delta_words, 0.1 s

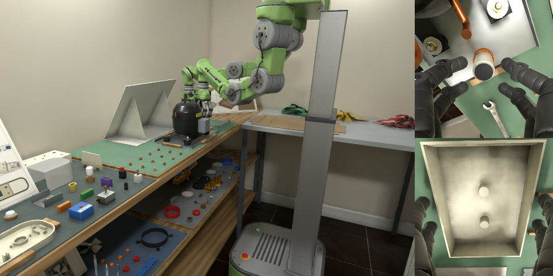R -107 382 1739, 0 100 -1, 91 0 -41, 126, tips 18 -74 147, 18 74 146, -18 74 147, -18 -74 147. L -20 337 1495, -2 100 0, -58 -1 81, 40, tips 18 28 146, 18 -28 146, -18 -28 146, -18 28 147. Base. Camera 1248, 1 29 96, 100 -2 0

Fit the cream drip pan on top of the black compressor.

R down 5 tipaway 0t500500500i500500500m500500500r500500500 L right 0 close 1t500500500i500500500m500500500r500500500 B500500500
